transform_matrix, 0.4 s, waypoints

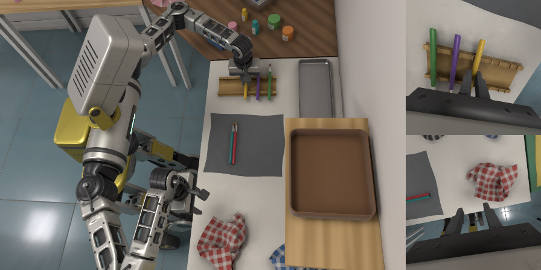R 316 -201 161, 26 0 -97, 0 -100 0, 45. L 427 328 40, 0 0 -100, -100 0 0, 10. Base. Camera 549 -502 1222, -20 44 -88, 98 10 -17
right matrix: 0.966 -0.003 0.257 0.316 -0.004 -1.000 0.003 -0.201 0.257 -0.004 -0.966 0.161; gripper: 0.045
left matrix: -0.005 -1.000 0.003 0.427 -1.000 0.005 -0.002 0.328 0.002 -0.003 -1.000 0.040; gripper: 0.010
base: 0.000 0.000 0.000

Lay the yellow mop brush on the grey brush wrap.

right matrix: 0.969 -0.004 0.245 0.316 -0.004 -1.000 -0.001 -0.201 0.245 0.000 -0.969 0.161
left matrix: -0.004 -1.000 0.001 0.420 -1.000 0.004 0.001 0.298 -0.001 -0.001 -1.000 0.070; gripper: 0.008
base: 0.000 0.000 0.001
